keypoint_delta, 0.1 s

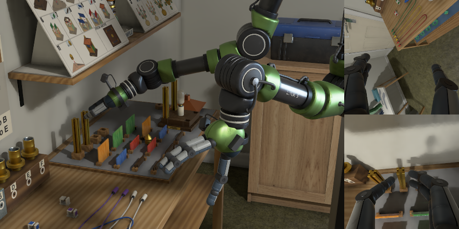R -270 641 1623, -78 58 25, 31 0 95, 28, tips 0 -23 146, 12 22 147, -12 22 146. L 34 518 931, -62 71 -33, 63 71 33, 126, tips 0 75 145, 12 -74 147, -12 -74 147. Base. Camera 790, 0 37 93, 100 0 0

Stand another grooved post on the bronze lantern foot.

R482509505503501510497501493t500506500i500495500m500495500 L500500500 B500500500
